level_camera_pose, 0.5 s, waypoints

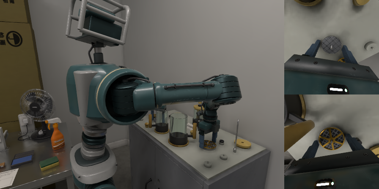R 330 454 784, 0 100 0, 85 0 53, 90. L 102 457 1128, 0 100 0, -88 0 47, 72. Base. Camera 487, -1 23 97, 100 2 0
R583614446500600500585500553090 L526614532500600500412500547072 B500500500

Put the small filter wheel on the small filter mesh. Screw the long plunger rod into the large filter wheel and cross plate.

R587589444500600500585500553090 L524602536500600500412500547072
